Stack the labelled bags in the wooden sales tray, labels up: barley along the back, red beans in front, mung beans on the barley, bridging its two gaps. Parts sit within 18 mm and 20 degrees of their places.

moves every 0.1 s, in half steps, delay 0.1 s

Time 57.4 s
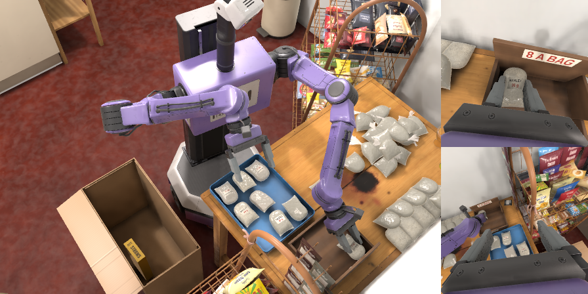C558 R528772396533567433410500456094e429755433 L613845366547566441422500438051e604784477

hold
hold
hold
hold
L500480500
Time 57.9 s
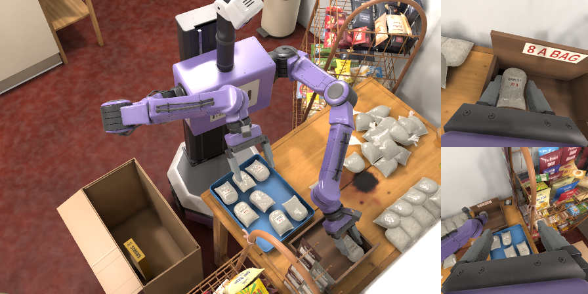C558 R528772396533567433410500456094e429755433 L612847366547565441422500438052e604785476

L496458503
L480432515
L455422528502500502500
L421438541e485436520
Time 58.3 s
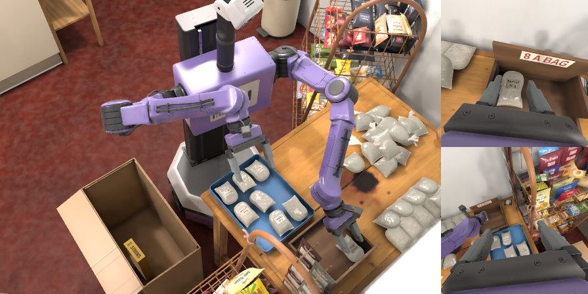C558 R528772396533567433410500456094e429755433 L611840367547565441422500438052e604782478

L393466547502500502508
L374492550504500501500
L368504551504500501500
L366508551505500503500
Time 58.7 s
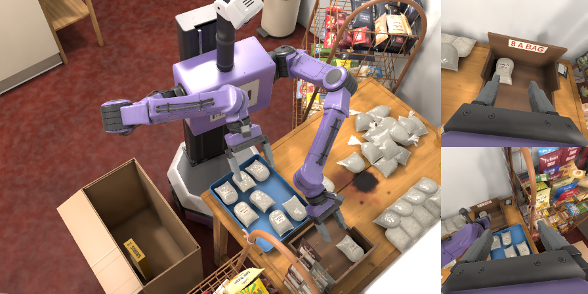C558 R528772396533567433410500456094e429755433 L594834374546567442422500438060e601773480

L366508551505500503500
L366508551
L366508551504500501500
L365506549505500503500
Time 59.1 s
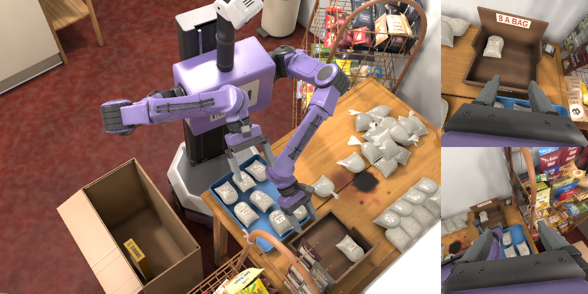C558 R528772396533567433410500456094e429755433 L572835383545568443422500438060e594768478

L365506549
L365506549505500503500
L366508551
L367506549505500503500
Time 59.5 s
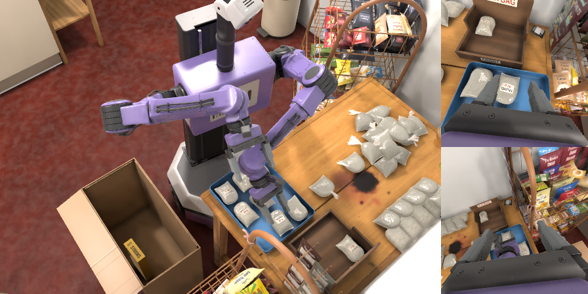C558 R528772396532567433410500456094e429755433 L549836391544570444422500438060e583766476

L371506548
L393504541
L420504531502500502500
L454502516
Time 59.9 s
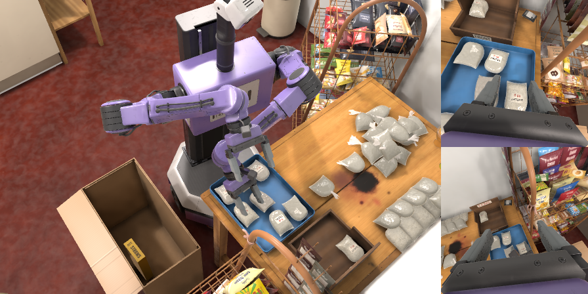C558 R528772396533567433410500456094e429755433 L529837398544572445422500438060e570766473

hold
L494500503
hold
hold
L501514496
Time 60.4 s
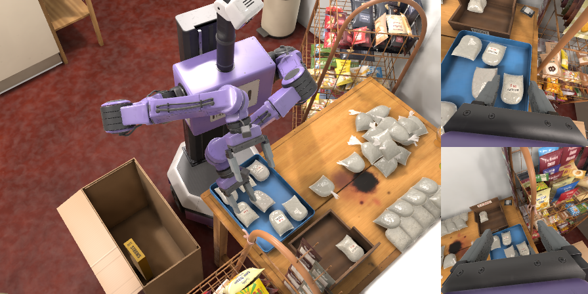C558 R528772396533567433410500456094e429755433 L525837400543572446422500438060e566766473

L503530494
L505548491
L505556493e492522487
L503554495
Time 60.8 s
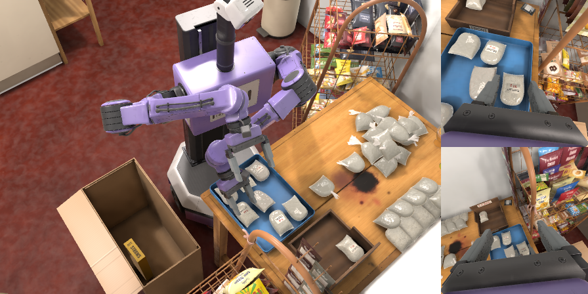C558 R528772396533567433410500456094e429755433 L525841399543572446422500438060e566768472

L502544498
L502528500
hold
hold
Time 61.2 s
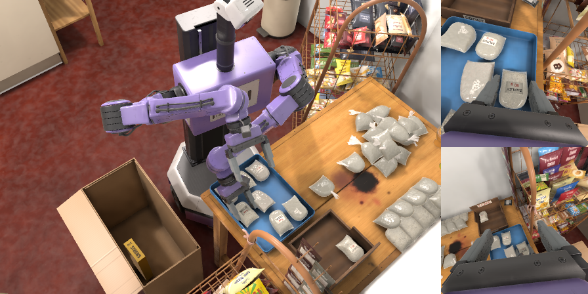C558 R528772396533567433410500456094e429755433 L526849398543572446422500438060e564771470

L500500500500500500476
hold
hold
hold
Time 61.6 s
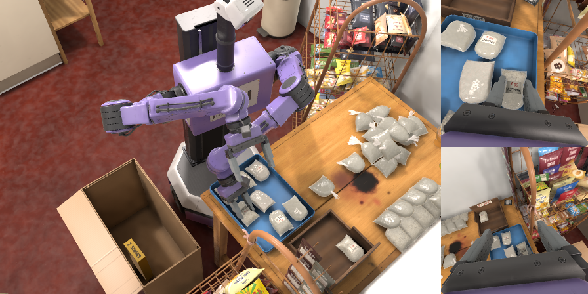C558 R528772396533567433410500456094e429755433 L526849398543572446422500438039e565772470

L500498500
L500486500
L500470500
L500442500
L500420502
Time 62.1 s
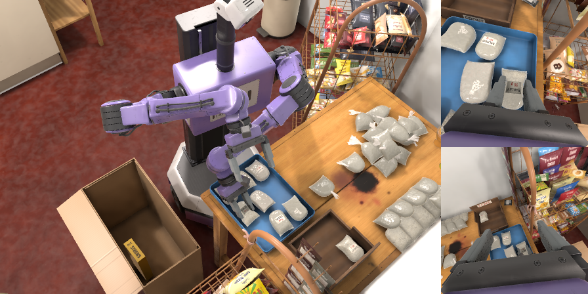C558 R528772396533567433410500456094e429755433 L526848398543572446422500438038e565771470

L500418502
L500434500
L500462500
hold
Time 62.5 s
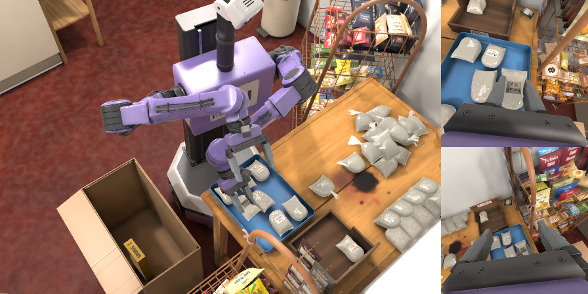C558 R528772396533567433410500456094e429755433 L526835398543572446422500438038e566765473

hold
hold
hold
L517500494
L536500485498500498500
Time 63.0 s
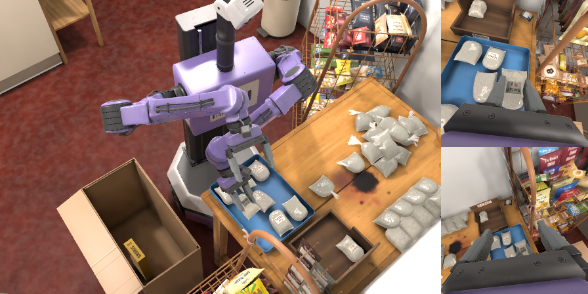C558 R528772396533567433410500456094e429755433 L526833398543572446422500438038e566764474

L570498468
L597498456496500499500
L616496448496500499500
L624498447495500497500
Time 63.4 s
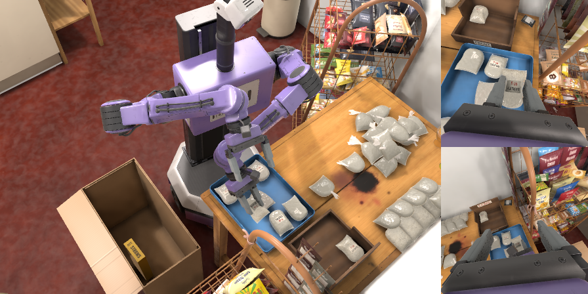C558 R528772396533567433410500456094e429755433 L535833394544571445422500438038e572765474

L624496445
L624498445497500496500
L624496445495500497500
L626498444495500497500
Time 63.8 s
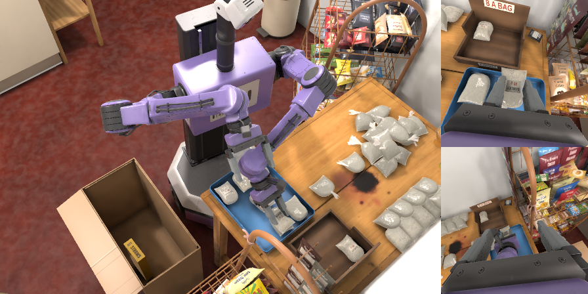C558 R528772396533567433410500456094e429755433 L555833385545570444422500438038e583767475

L626496444495500497500
L624496445495500497500
L621498441495500497500
L616504435495500497500
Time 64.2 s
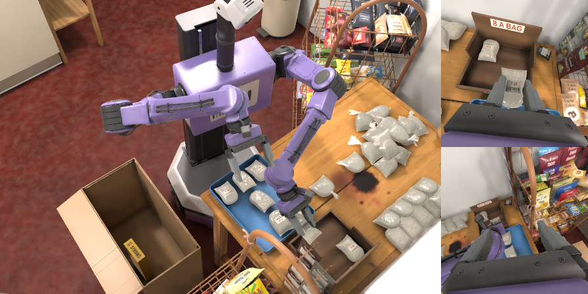C558 R528772396533567433410500456094e429755433 L576832376546568442422500438038e592771476

L609514424
L593526416
L570546426
L547562443
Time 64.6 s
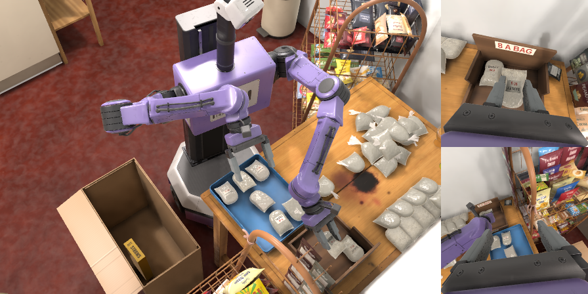C558 R528772396533567433410500456094e429755433 L595834364547566442422500438038e595779473

L524566468
L510556486
L506538501
L510520511498500500514
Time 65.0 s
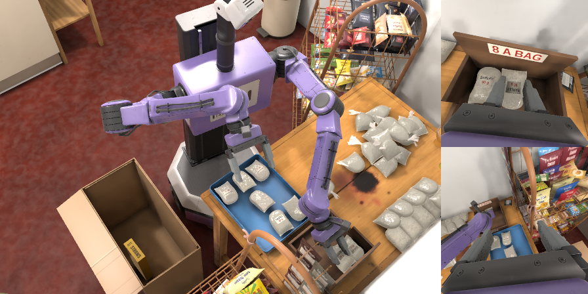C558 R528772396533567433410500456094e429755433 L601845357547566442422500438038e593790469

L512508511
L507502507
hold
hold
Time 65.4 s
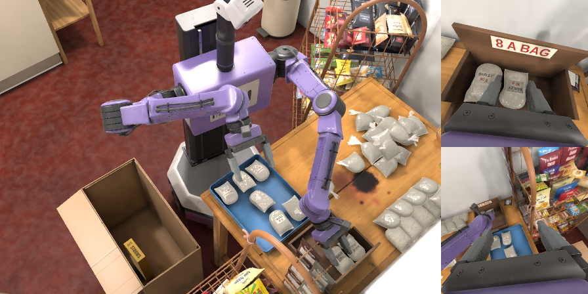C558 R528772396533567433410500456094e429755433 L603847358547566441422500438052e595790470

hold
L500480502
L499460504
L482432519e502446516
